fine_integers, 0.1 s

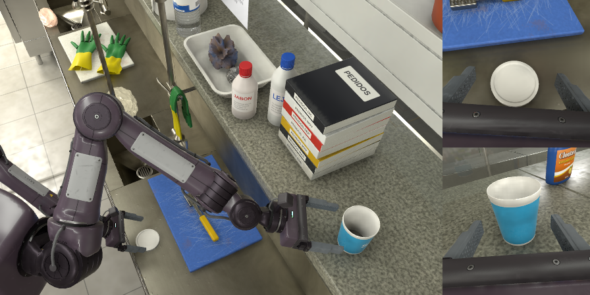R 333 -732 532, 25 -94 -23, -97 -26 0, 93. L 382 -151 58, 39 -68 -62, -87 -50 0, 110. Camera -178 -652 1385, 59 21 -78, 32 -95 -1
33295,-73207,53231,15865,-12214,12648,9335,38214,-15144,5777,21595,-12486,10410,10988

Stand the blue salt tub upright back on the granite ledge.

32379,-69895,55260,15854,-12230,12643,11000,37620,-14129,9020,21568,-12478,10442,10988
